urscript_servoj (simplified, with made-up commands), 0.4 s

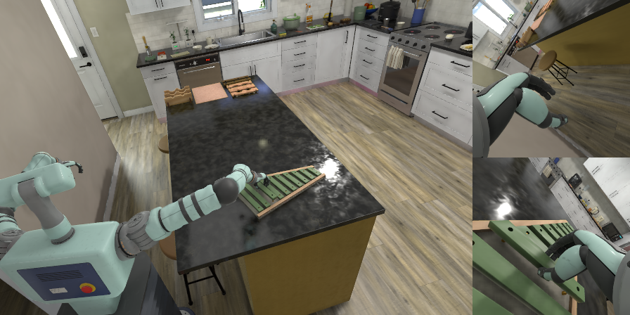R joints 89 99 -116 86 -137 50 -102, 450 -666 48, 6 -11 -99, 51 -85 12, 22, tips 13 21 104, 18 55 105, 3 56 105. L joints 60 62 -32 79 98 -84 27, 615 332 139, 0 0 -100, -94 34 0, 42, tips 13 -12 104, 18 -67 105, 4 -67 105. Torso joints 270. Base. Camera -493 -609 976, 79 4 -61, -4 -99 -12
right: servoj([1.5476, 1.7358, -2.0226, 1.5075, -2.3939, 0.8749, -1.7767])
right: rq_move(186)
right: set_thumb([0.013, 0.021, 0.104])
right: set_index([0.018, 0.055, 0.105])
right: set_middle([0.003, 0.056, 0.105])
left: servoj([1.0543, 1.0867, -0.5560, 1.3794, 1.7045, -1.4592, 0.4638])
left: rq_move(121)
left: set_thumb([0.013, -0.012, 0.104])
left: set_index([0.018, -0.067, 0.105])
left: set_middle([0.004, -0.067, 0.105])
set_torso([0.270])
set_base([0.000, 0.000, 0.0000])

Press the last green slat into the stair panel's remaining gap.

right: servoj([1.5283, 1.7290, -2.0245, 1.5006, -2.3960, 0.8479, -1.7581])
right: rq_move(233)
right: set_thumb([0.014, 0.031, 0.101])
right: set_index([0.018, 0.049, 0.103])
right: set_middle([0.004, 0.053, 0.104])
left: servoj([1.0541, 1.0872, -0.5559, 1.3803, 1.7045, -1.4593, 0.4644])
set_base([0.000, 0.000, -0.0002])
